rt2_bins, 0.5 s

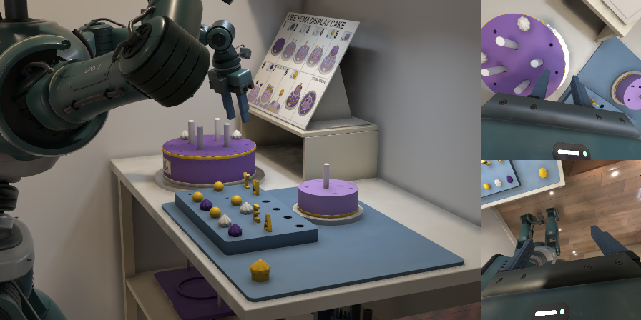R 231 -260 375, 0 0 -100, 0 -100 0, 110. L 568 357 184, 24 11 -97, 38 -92 -1, 41. Base. Camera -88 -1372 557, 35 90 -26, 93 -36 -1

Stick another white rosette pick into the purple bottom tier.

0 128 128 128 128 128 128 0 99 40 113 129 127 128 160 128 128 128
